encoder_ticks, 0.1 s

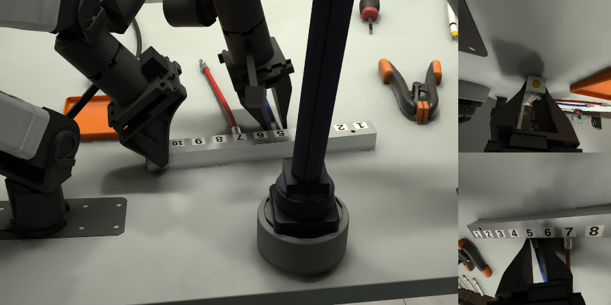R joints 63 36 82 74 99 56, 210 10 19, 4 -25 -97, -13 96 -26, 19. L joints 34 -45 160 38 61 -43, 164 165 17, 7 -62 -78, 99 12 0, 30. Camera -638 103 578, 82 -3 -58, -4 -100 -1
2761,2457,2983,2887,3174,2685,19,2430,1532,3868,2479,2747,1564,30

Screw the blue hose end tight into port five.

2703,2310,3191,2673,3054,2620,25,2430,1532,3868,2479,2747,1564,20
